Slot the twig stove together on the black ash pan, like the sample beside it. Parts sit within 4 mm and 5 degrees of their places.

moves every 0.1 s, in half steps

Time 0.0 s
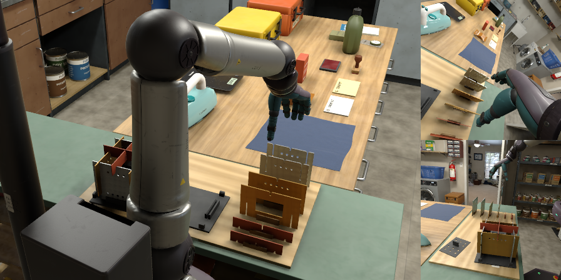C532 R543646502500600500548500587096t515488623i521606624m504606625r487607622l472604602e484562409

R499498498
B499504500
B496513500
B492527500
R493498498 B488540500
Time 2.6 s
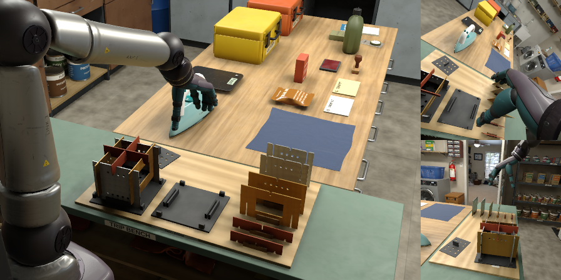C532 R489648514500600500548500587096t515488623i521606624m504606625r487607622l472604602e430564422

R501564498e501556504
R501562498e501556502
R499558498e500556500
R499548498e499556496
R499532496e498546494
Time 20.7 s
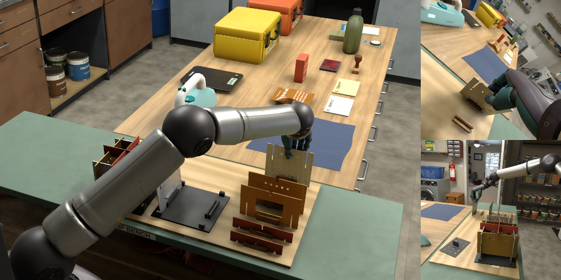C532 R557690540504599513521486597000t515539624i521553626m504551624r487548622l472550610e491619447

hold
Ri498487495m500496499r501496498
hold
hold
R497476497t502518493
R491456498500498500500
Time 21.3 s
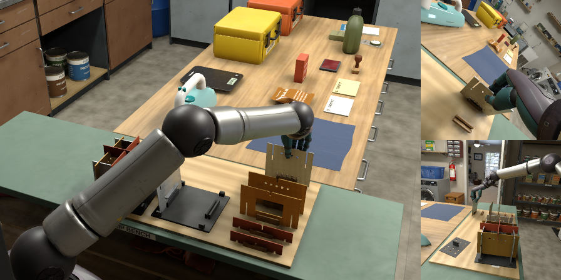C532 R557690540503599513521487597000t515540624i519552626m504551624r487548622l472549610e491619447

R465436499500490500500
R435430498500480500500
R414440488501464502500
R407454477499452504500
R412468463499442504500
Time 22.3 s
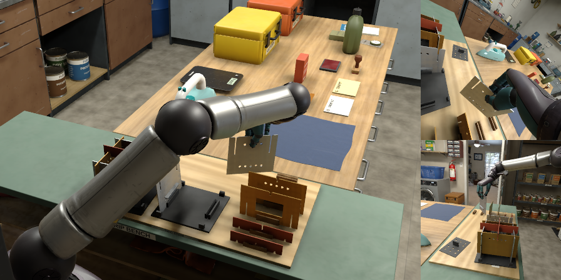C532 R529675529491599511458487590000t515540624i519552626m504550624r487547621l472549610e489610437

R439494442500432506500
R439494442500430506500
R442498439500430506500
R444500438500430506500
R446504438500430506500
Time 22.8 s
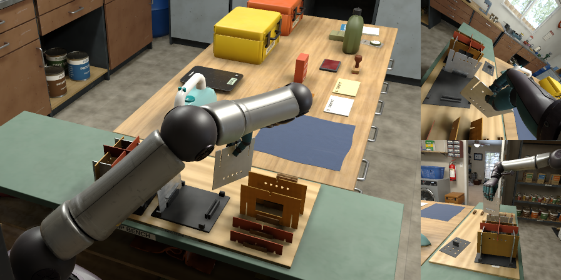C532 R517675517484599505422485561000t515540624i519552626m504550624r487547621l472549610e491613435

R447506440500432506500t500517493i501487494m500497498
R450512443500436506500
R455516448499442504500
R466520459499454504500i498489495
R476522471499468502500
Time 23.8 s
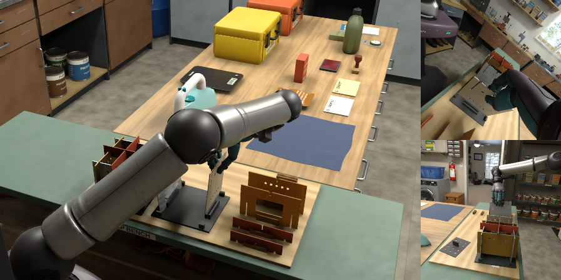C532 R507680505480598496404481520000t515539624i521552625m504551624r487548622l472549610e493615437

hold
hold
R499500498
R499504498501504502500
R497508497501506504500
R497512497503508505500
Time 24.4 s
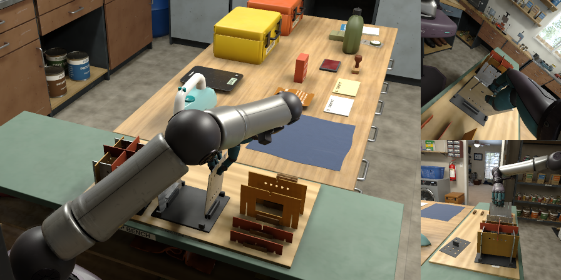C532 R507681505479598496404480522000t515539624i521552625m504551624r487548622l472549610e493615436

R497512497503508505500
R498512499
R498512499
R498514499
R499514498
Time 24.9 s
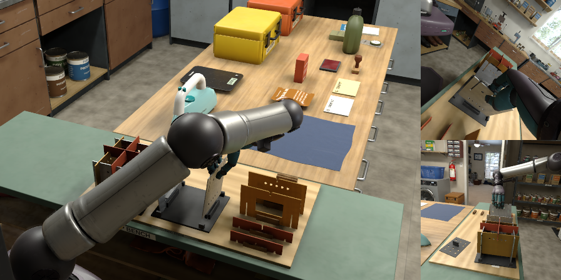C532 R506684505477597498406478524000t515539624i521552625m504551624r487548622l472549610e494616435

R499514498
R500512500
R501510502
R499508502501500498500
R497506497505500497500
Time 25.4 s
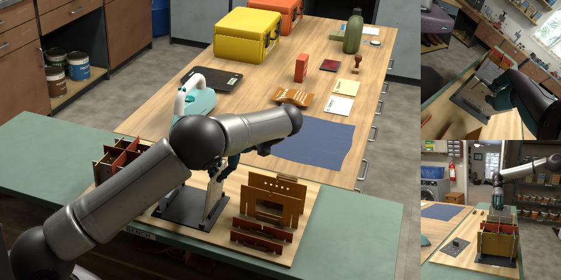C532 R507687505477597499405478524000t515539624i521552625m504551624r487548622l472549610e495618436

R496506491509500496500
R494506487511502495500e493482481
R494506485512502497500e493482481
R493506487512502497500
R494506487510500497500
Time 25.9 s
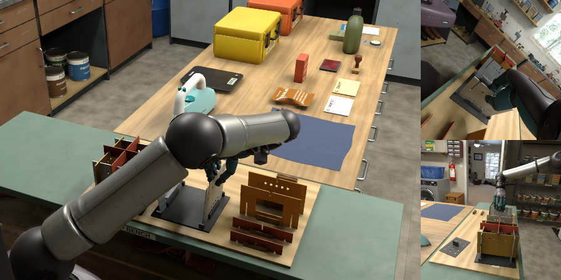C532 R506689503480598506405479524000t515539624i521552625m504551624r487548622l472549610e494614432

R496504491
R497502495503500497500
hold
hold
R499502498500500500500
Rt499515494i499489496
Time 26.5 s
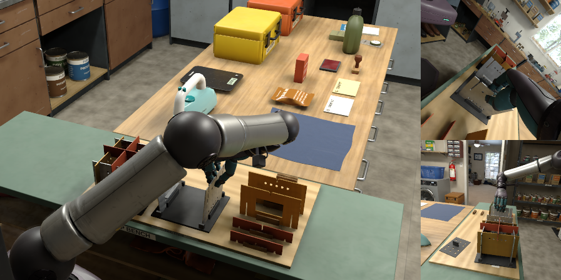C532 R506689503481598508405480523000t515540624i521552625m504551624r487548622l472549610e493613430

Rt500507498i500495498m500498499r500499500
R498500499t500499500i500501500m500501500r500501500
Rt500497500i500503500m500503500r500503500l500503500
R498498499t500496500i500505500m500505500r500503499l499505500
R498482499t500487500i500511499m500514500r500516500l500518500
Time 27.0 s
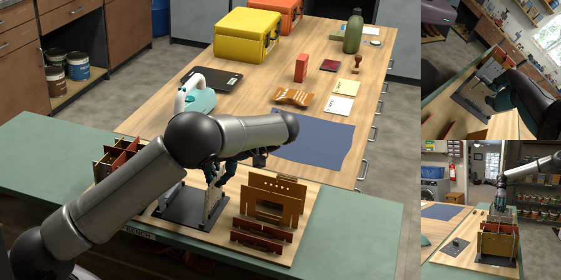C532 R506689503481598508405480523003t515537624i522555626m504553624r487551622l472552610e493613430

R498460499i500513500m500513501r500513500l500517500
R489434511500502500500t500493500m500510501r501509500l501512500
R477416531499506498500r501507500l501506499
R456422561498510499500
R439444589497514497500i499500500r500504500
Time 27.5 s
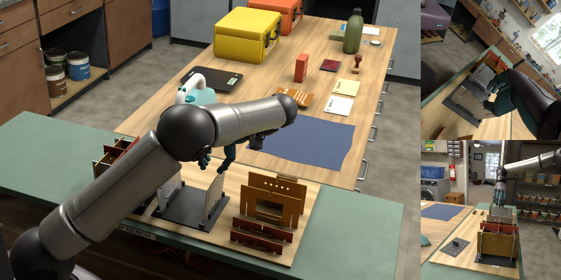C532 R503678507482598508405480526026t515526624i522568626m504567625r488567622l472569609e490609431

R427472608497516497500
R420492618497518497500
R418506619497520497500
R418516619497520495500m500501500
R420524618497520495500
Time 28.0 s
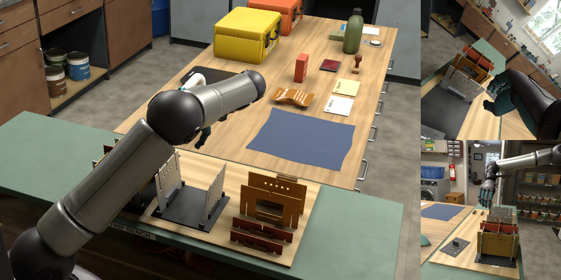C532 R488676530485599507409484538026t515527624i521567626m504567625r488568622l472570609e484609443

R420530618498520494500
R421540616499520496500
R422546614499518496500
R426558611499518496500
R429568606499518496500
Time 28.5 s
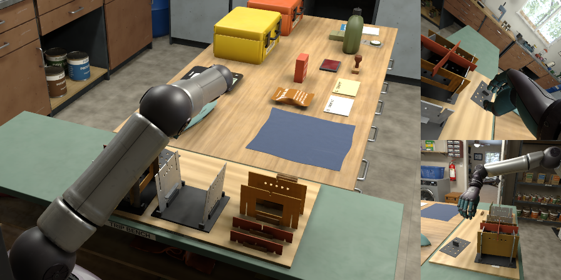C532 R473684554489599506414487550026t515527624i521567626m504568625r488568622l472570609e479614458

R436580594499516496500
R448586576499512496500
R464580553499508498500
R479566530
R491544513
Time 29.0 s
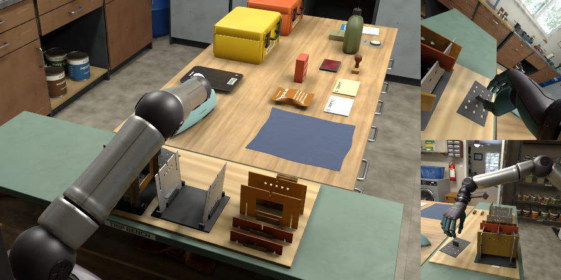C532 R463700569491599506418489556026t515527624i521567626m504568625r488568622l472570609e476624471

R497524503
hold
hold
hold
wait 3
R503498495
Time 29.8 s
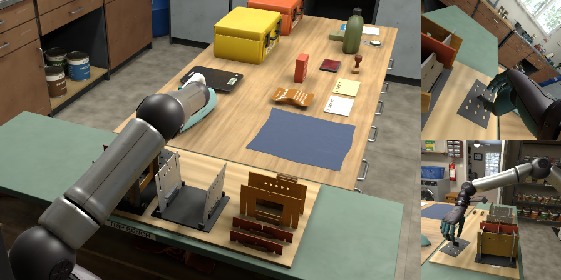C532 R462703570491599506418489557026t515527624i521567626m504568625r488568622l472570609e476626472

hold
hold
hold
R499516498500502500500t500501500i500497500m500498500r500498500l500498500
R499534498t500504500i500494500m500495500r500495500l500495500
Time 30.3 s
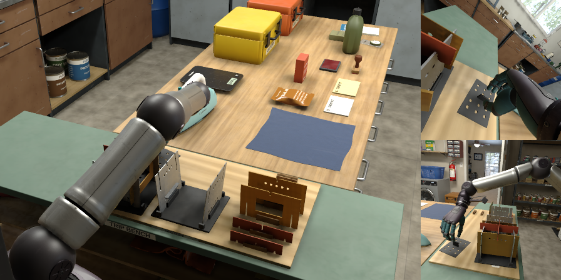C532 R463703570491599506418489557026t515527624i521567626m504567625r488568622l472570609e476626472

R501542498
R501536498i500494499m500495500r500495500l500495500
R501522498t500503500i500494499m500495500r500495500l500495500
Ri500495500m500495500r500495500l500495500
Rt500503500m500495500r500495500l500495500
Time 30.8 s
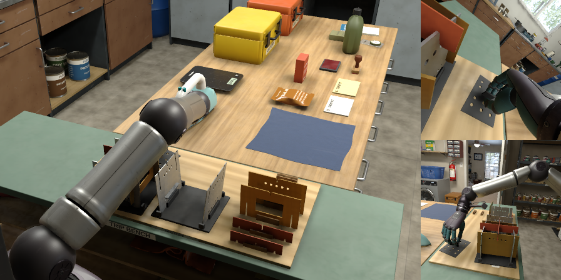C532 R463710570491599506419489557012t515532624i521558625m504559625r488559622l472561609e477629473

R499500498t500503500i500496500m500495500r500495500l500495500
Rt500503500i500495500m500495500r500495500l500495500
Rt500504500i500498500m500495500r500495500l500495500
Ri500501500m500499500r500496500
Rt500504501m500501500
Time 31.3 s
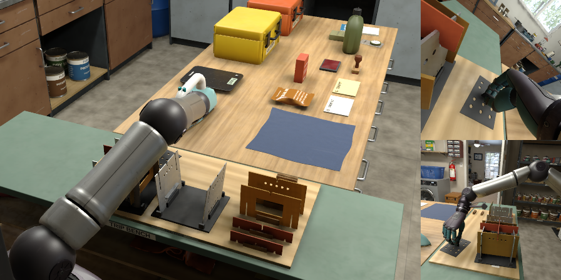C532 R463710570491599506419489557003t515536624i521555626m504553626r488552622l472554609e477629473

Rt500502501
Rt500506498i500495499m500497499r500497500l501496500
Rt501513495i500490497m501494498r500497500
Rt502518492i499488496m501492497
Ri499490496l500499500
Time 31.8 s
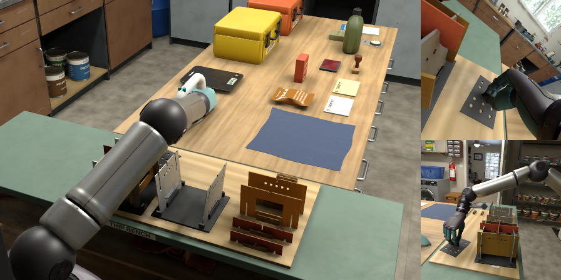C532 R463710570491599506419489557000t516539624i521553625m504553625r488548622l473550609e477629473

Rt502518493i499489496m500493497r500498500l500499500
R499492498
R499472498r500499500
R501444498
R502402493
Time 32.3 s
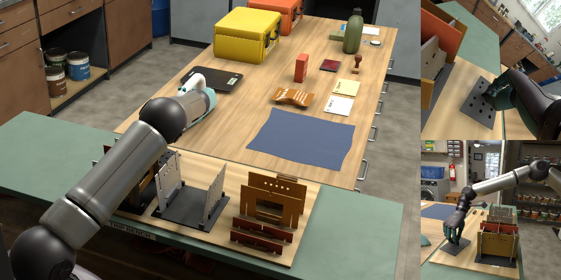C532 R463707570491599506419489557000t516539624i521553626m504552626r488547622l473549609e477628472

R507370486
R514354467500496500500
R524354444500494500500
R536368418500490500500
R547386397500488500500
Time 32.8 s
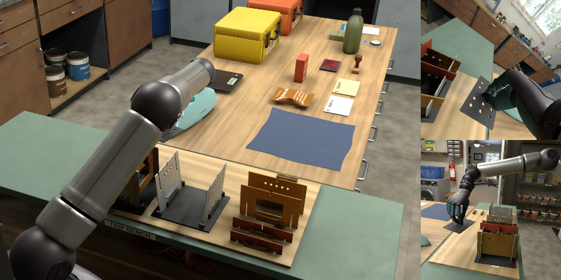C532 R466681563491599506417489555000t516539624i521553626m504552626r488547622l473549609e475614463

R555408380500484500500
R561428370500482500500
R565446361500482500500
R567464356500482500500
R567482354500482500500
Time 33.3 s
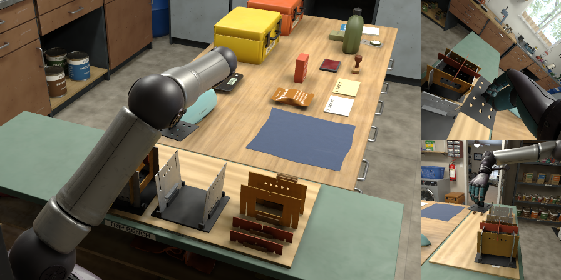C532 R477667540491599506412490547000t516539624i521553626m504552626r488547622l473549609e477602444

R567498356500482500500e504468420
R562518368500482500500
R552534385500484500500
R536544418
R522542449500494500500
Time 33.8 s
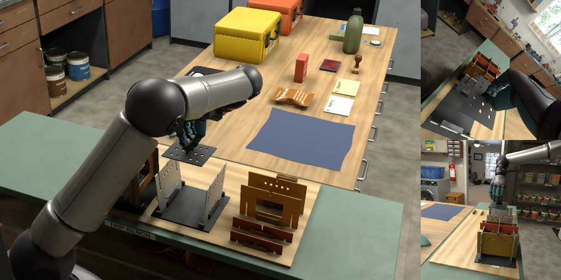C532 R489670513491599505407490535000t516539624i521553626m504552626r488547622l473549609e478598431

R510530475
hold
Rt501517493m501493497
hold
R499498498
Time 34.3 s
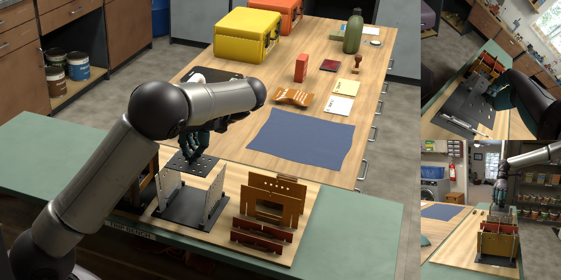C532 R491674510491599505407489534000t516539624i521553626m504552626r488547622l473549609e479598429

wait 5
R498498499
hold
hold
hold
R498508499501496502500
R496520499501492504500
R496542499501492504500
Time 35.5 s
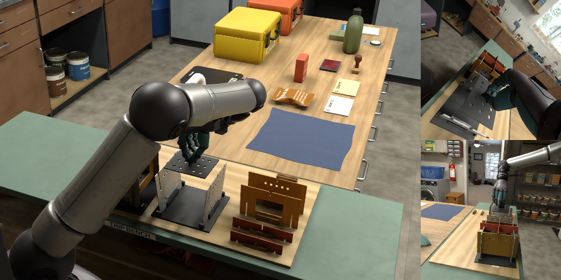C532 R491676510490599505406489533000t516539624i521553626m505552626r488547622l473549609e480599430

R498558499501494504500
R497572497
R499578496
R497576497
R499568498
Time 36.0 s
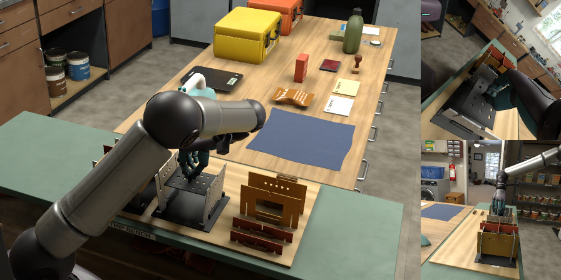C532 R490690510488599505406487530000t516539624i521553626m505552626r488547622l473549609e485605432

R498552499t501516494i499488495m500492496
R499536498
R499520498
hold
hold
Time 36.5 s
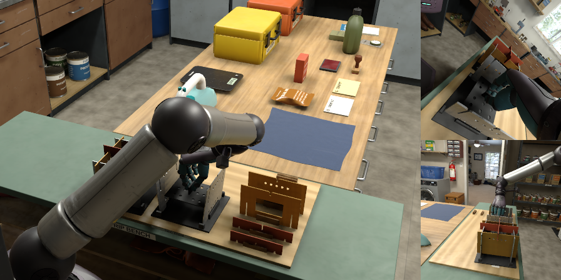C532 R490698510488599505406487530000t516538624i520553625m504551626r488547622l473549609e488608434

hold
hold
R498500499502498499500
R499504498502496499500
R499510498499494498500
R500512500
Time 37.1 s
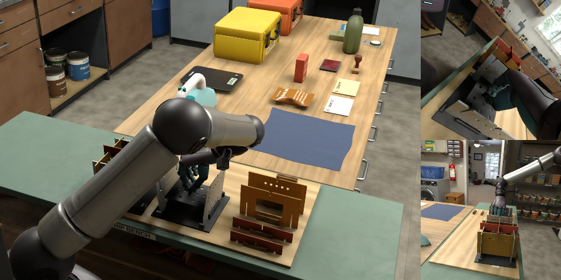C532 R490699510488599506405487529000t516538624i520553625m504551626r488547622l473549609e488608434

R500512500
R499508498
hold
R499498498
hold
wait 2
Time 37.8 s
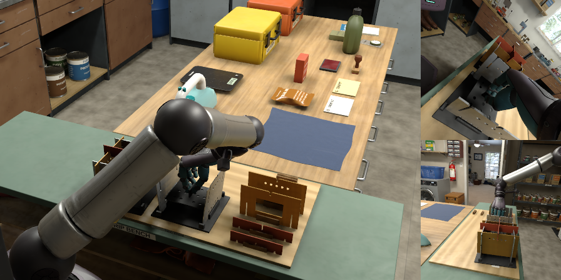C532 R490700510489599505405488528000t516538624i520553625m504552625r488547622l473549609e489609435

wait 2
Rt501511496i500492497m500496497
R499496498t500503499i500498499m500499499
Rt500498500i500502500m500502500r500502500l500502500
R499492498t500497500i500504500m500504500r500504500l500504500
R499474498t500494500i500508500m500509500r500509500l500508500
R499450498t500487500i500514500m500514500r500516500l499516501
R499414498t500491500i500511500l500513500
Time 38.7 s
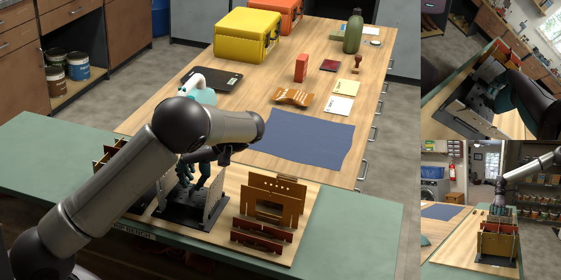C532 R491695510489599505405488528020t515528624i520564625m504563625r487559622l472561610e488608434

R503386497500504500500t500495500l500508500
R522388498501520502500i501501500r500506500l500506500
R545406498502538501500
R568438499502554501500
R580460497502562499500
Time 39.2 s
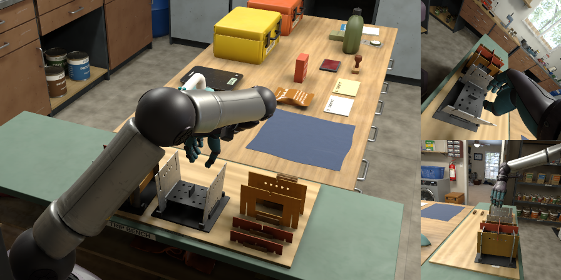C532 R498677510490599508413487547026t515526624i521567625m504567625r487567622l472569610e482601428

R584478498500566500500
R584488498500568500500
R584496498502568499500
R584500498502568499500
R584504498502568499500
